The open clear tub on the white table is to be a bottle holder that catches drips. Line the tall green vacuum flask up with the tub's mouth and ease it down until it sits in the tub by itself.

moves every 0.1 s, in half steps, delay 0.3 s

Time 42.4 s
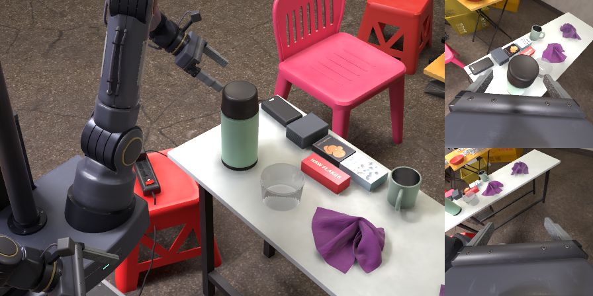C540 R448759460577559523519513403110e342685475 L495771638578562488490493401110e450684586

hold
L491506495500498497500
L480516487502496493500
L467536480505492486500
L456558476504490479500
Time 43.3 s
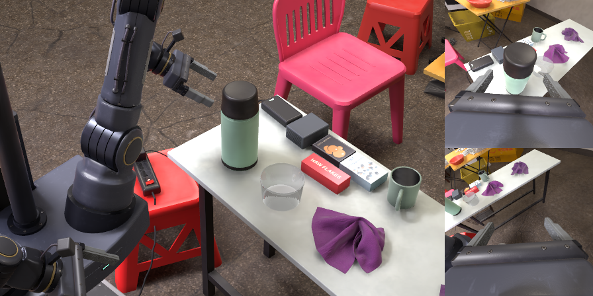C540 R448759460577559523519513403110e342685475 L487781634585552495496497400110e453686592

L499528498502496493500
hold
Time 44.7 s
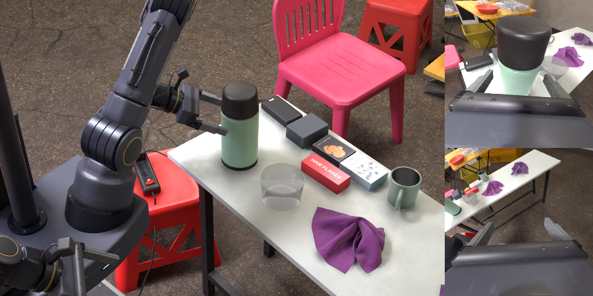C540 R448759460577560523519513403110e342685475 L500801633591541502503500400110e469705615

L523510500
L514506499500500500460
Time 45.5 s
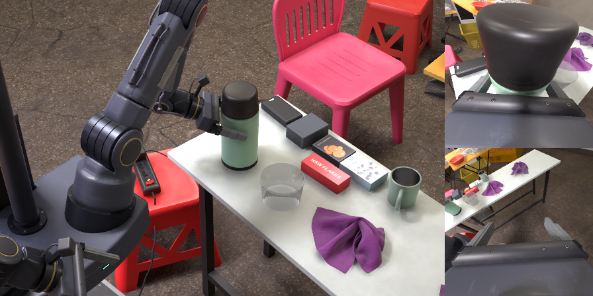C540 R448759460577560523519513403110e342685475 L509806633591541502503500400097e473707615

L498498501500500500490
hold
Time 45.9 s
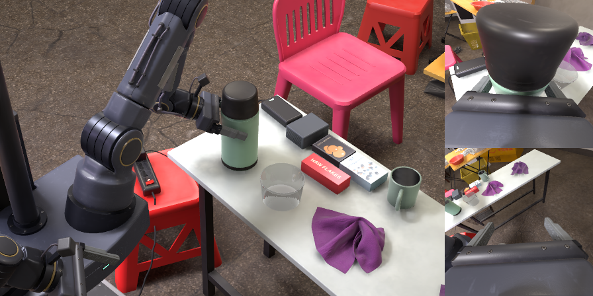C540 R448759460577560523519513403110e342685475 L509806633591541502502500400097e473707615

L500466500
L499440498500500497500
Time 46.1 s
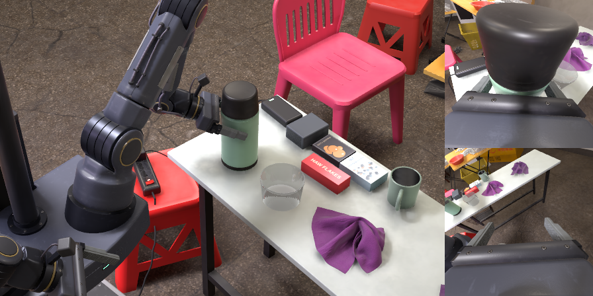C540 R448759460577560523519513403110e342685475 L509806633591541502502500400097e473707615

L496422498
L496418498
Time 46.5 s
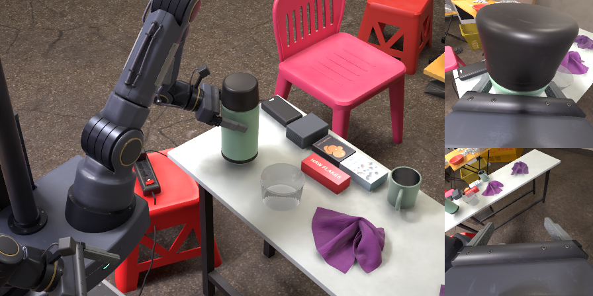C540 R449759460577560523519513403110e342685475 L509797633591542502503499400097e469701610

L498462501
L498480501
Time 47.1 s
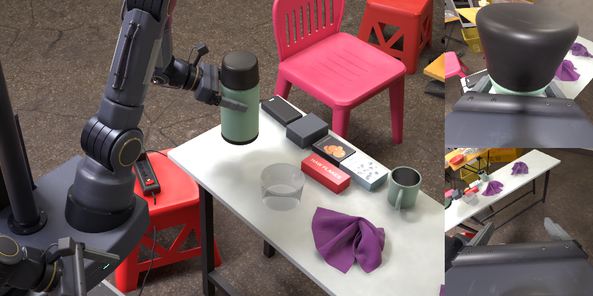C540 R448759460577560523519513403110e342685475 L509783633591541502503500400097e458689596

L517494469502510499500
L531494451499516498500
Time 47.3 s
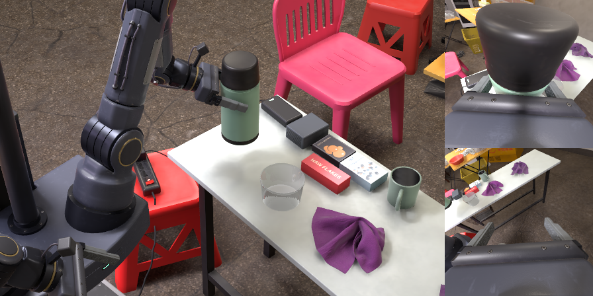C540 R448759460577560523519513403110e342685475 L509783633591541502503500400097e458689596

L540496437499520498500
L549496422500524497500
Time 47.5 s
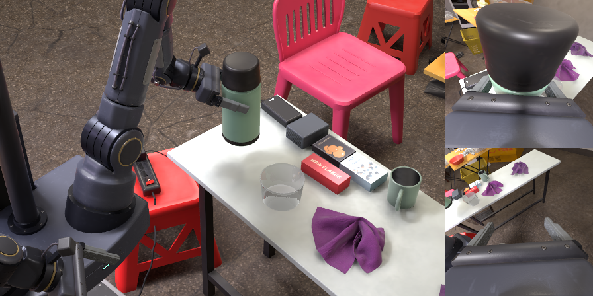C540 R448759460577560523519513403110e342685475 L511783630591541499499500400097e457688595

L552496417502526499500
L556496412500528500500
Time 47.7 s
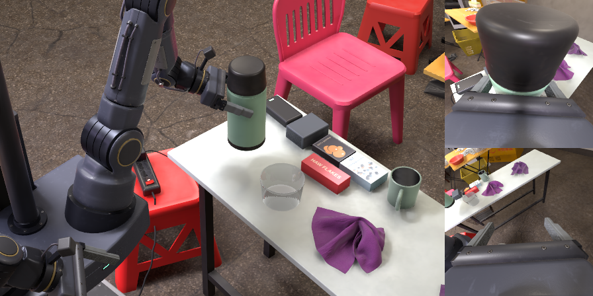C540 R448759460577560523519513403110e342685475 L516783623591541492491500400097e457688595

L553496414499528498500
L546498425499524498500
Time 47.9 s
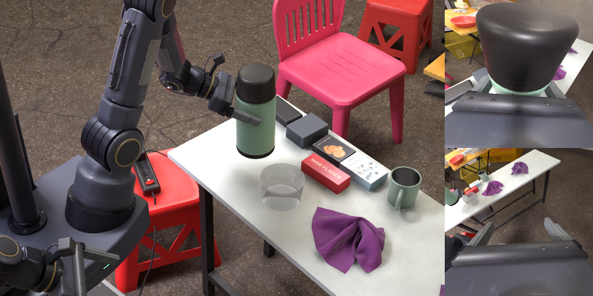C540 R448759460577560523519513403110e342685475 L520783617590541486484500401097e457688594

R497498500 L538500438500520500500
L527502456500514500500
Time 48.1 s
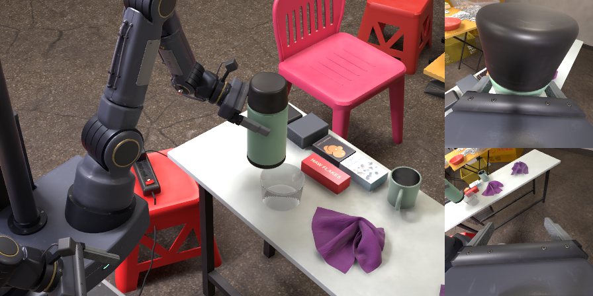C540 R448759460577560523519513403110e342685475 L527783607588541476474500404097e457688593

L516502472499508498500
L504498489499504498500
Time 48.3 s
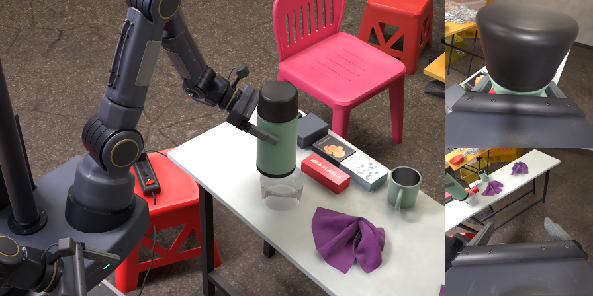C540 R448759460577560523519513403110e342685475 L533784597585541467464500407097e459689594

hold
hold
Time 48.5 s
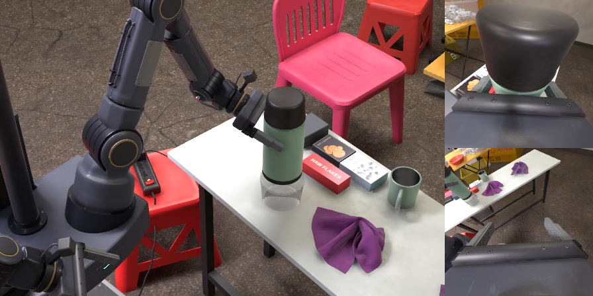C540 R448759460577560523519513403110e342685475 L535785594584541464461500408097e461689594

L497494500
hold
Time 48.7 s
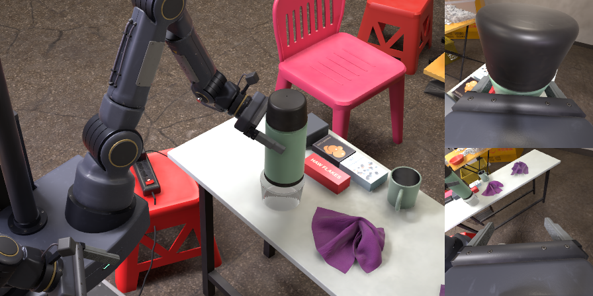C540 R448759460577560523519513403110e342685475 L535785594584541463460500408097e461690595

L497500500
L493508500
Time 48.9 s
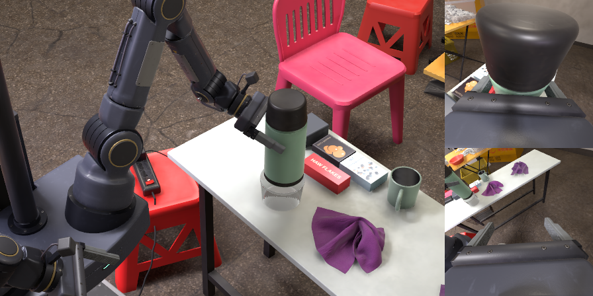C540 R448759460577560523519513403110e342685475 L535785594584541463460500408097e461689595

L493516500
L496520501e516514518
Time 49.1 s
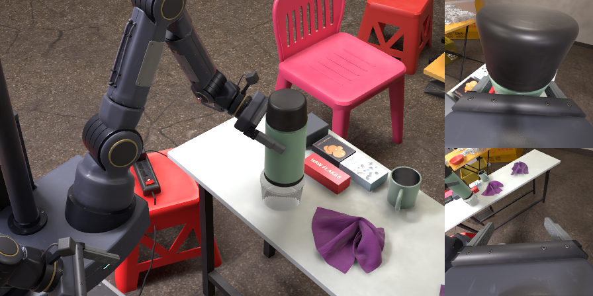C540 R448759460577560523519513403110e342685475 L535785593584541463460500408097e462690595

L497522500
L496522501
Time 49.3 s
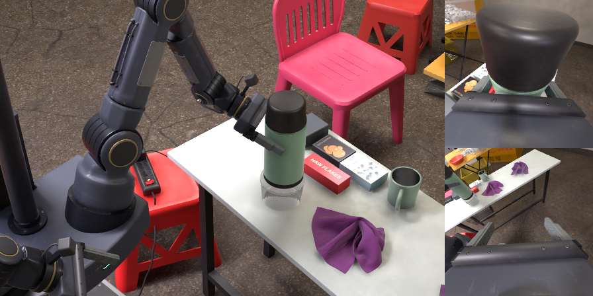C540 R448759460577560523519513403110e342685475 L535787594584541463460500408097e464691596

L496520498
L497518500
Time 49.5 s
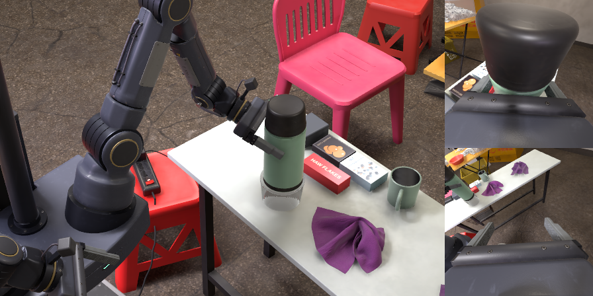C540 R448759460577560523519513403110e342685475 L535790594584541464460500408097e466693598

L498514501
L497510500
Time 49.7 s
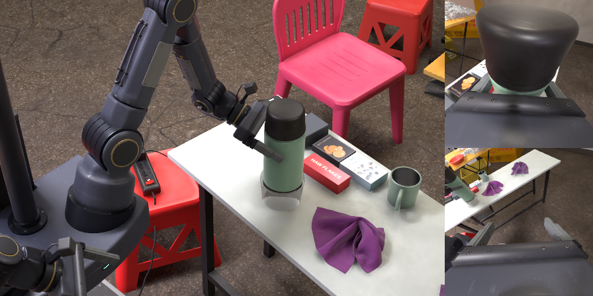C540 R448759460577560523519513403110e342685475 L535793594584541463460500408097e468695600

L497506500
L497506500
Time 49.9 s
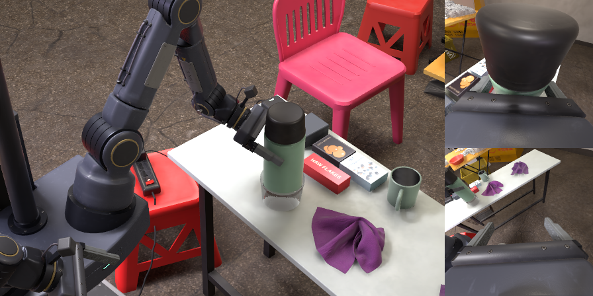C540 R448759460577560523519513403110e342685475 L535796594584541463460500408097e470696601

L497502500
L496498501
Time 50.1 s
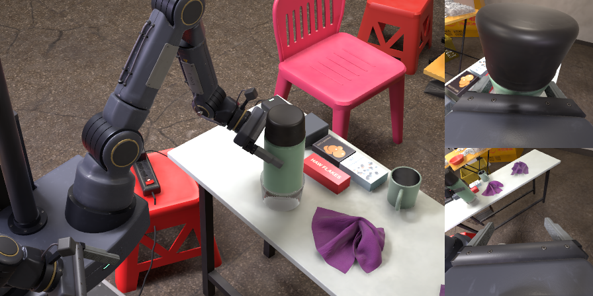C540 R448759460577560523519513403110e342685475 L535797594584541463460500408097e471697601

hold
hold
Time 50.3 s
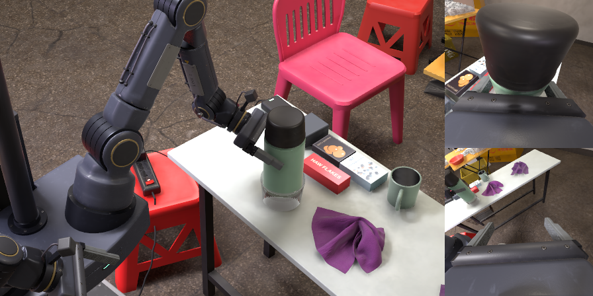C540 R448759460577560523519513403110e342685475 L535798594584540463460500408097e472698602

L497502500501500502513
hold
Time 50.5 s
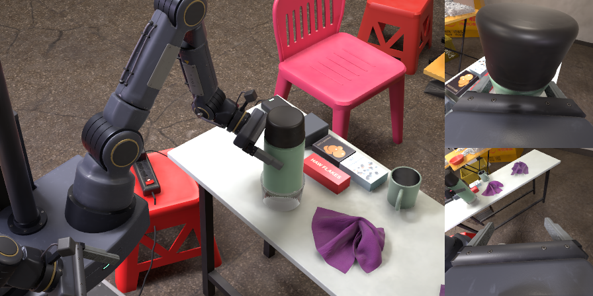C540 R448759460577560523519513403110e342685475 L535798594584540463460500408097e472698602

hold
hold
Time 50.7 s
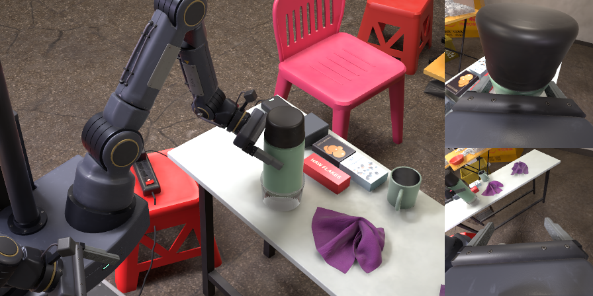C540 R448759460577560523519513403110e342685475 L535798594584540463460500408097e472698602

L497498500
L486492505
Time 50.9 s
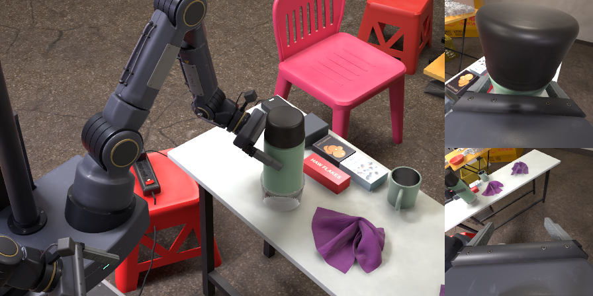C540 R448759460577560523519513403110e342685475 L535798594584541463460500408110e472698602

L473486511
L462484516502500506500
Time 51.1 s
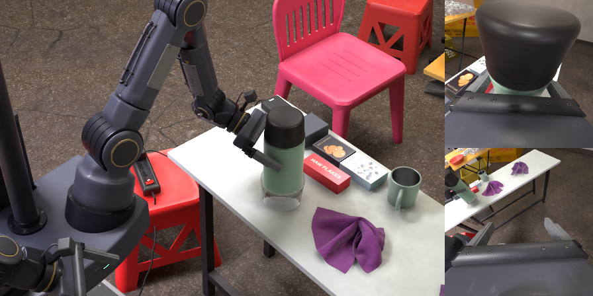C540 R448759460577560523519513403110e342685475 L535798594584541463460500408110e472698602

L456482519507500515500
L450480521510500523500
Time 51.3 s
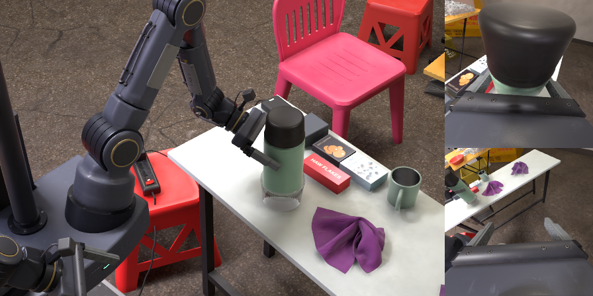C540 R448759460577560523519513403110e342685475 L533797594584541463460500408110e471698602

L444480523511500527500
L441480525512500529500
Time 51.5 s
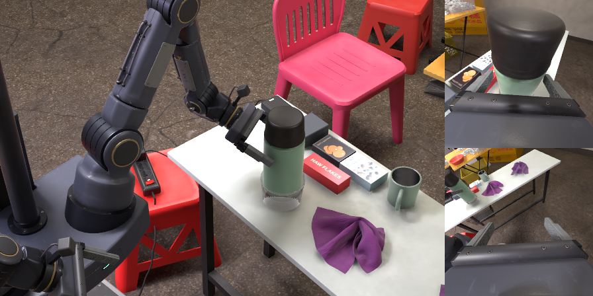C540 R448759460577560523519513403110e342685475 L528795597581546464460500408110e466693599

L441480525513500530500
L445480524514500527500
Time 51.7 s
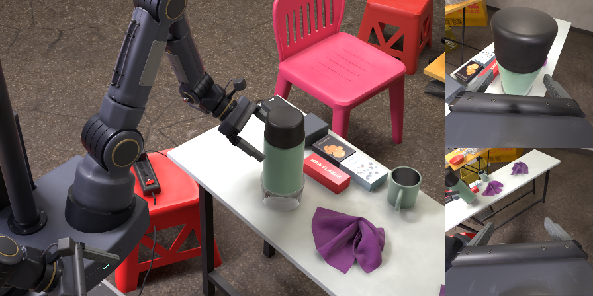C540 R448759460577560523519513403110e342685475 L521793599576555466460499408110e458688594

L453484521511500524500
L465488517509500518500
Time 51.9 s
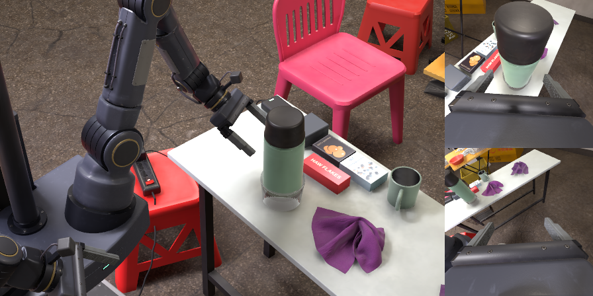C540 R448759460577560523519513403110e342685475 L515791602569565470460499408110e451684589

L479492509506500511500
L491496505
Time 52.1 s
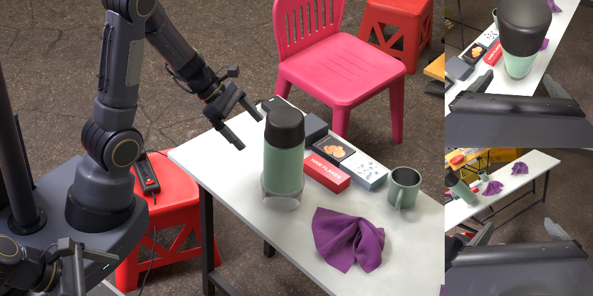C540 R448759460577560523519513403110e342685475 L509789605563573473460500408110e445682584

hold
hold
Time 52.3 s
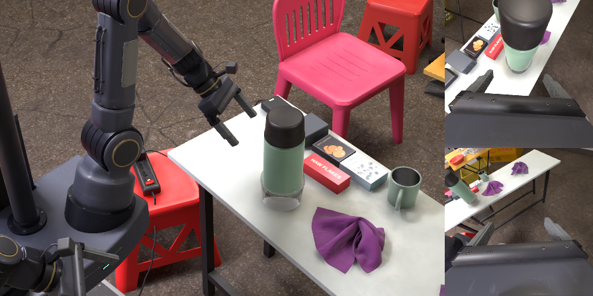C540 R448759460577560523519513403110e342685475 L507788606560576475460501408110e442682582

L497500500
hold
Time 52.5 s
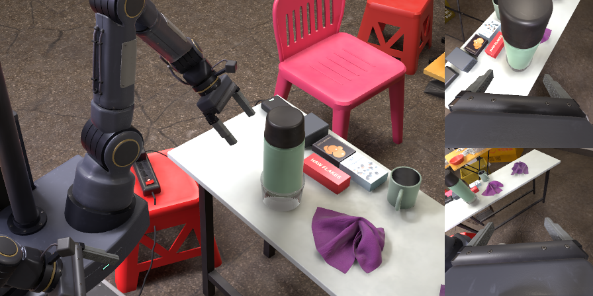C540 R448759460577560523519513403110e342685475 L507788606559577475461501408110e442682582

hold
hold
hold
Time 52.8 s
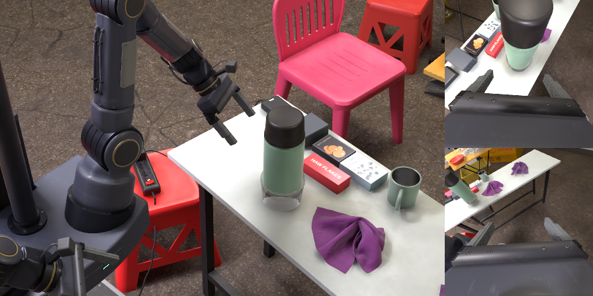C540 R448759460577560523519513403110e342685475 L507788606559576475460500408110e442682582

hold
hold
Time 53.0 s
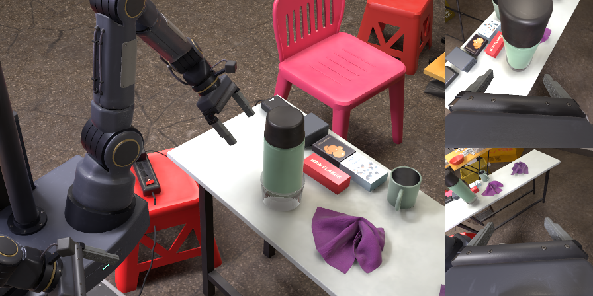C540 R448759460577560523519513403110e342685475 L507788606559576475460500408110e442682582

hold
L500498500
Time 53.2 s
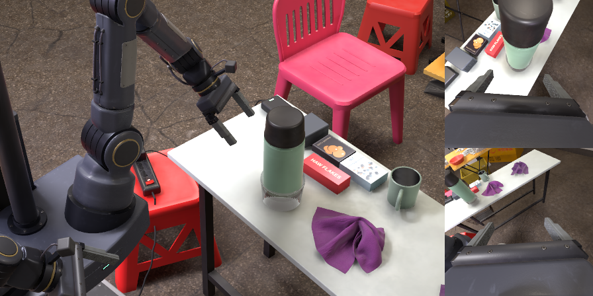C540 R448759460577560523519513403110e342685475 L507788606559576475460500408110e442682582

hold
hold
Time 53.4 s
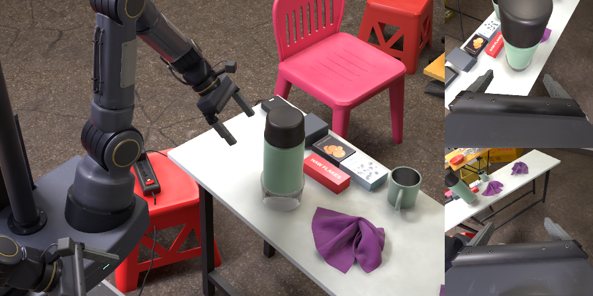C540 R448759460577560523519513403110e342685475 L507788606559576475460500408110e442682582

hold
hold
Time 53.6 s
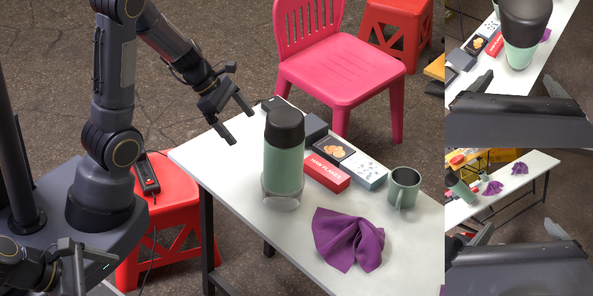C540 R448759460577560523519513403110e342685475 L507788606559576475460500408110e442682582

done
